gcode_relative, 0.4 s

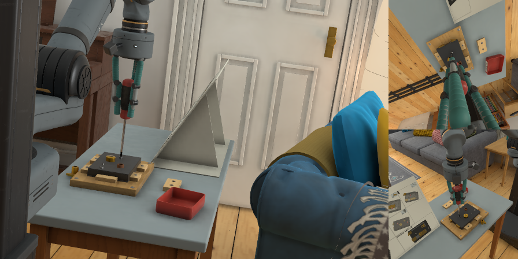R 662 -89 168, -1 0 -100, 32 -95 -1, 28. Camera -883 -416 529, 97 9 -24, 13 -98 12

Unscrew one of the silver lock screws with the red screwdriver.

G91 G1 X-1.7 Y0.1 Z0.1 A-0.1 B-0.2 C51.3 S0.1
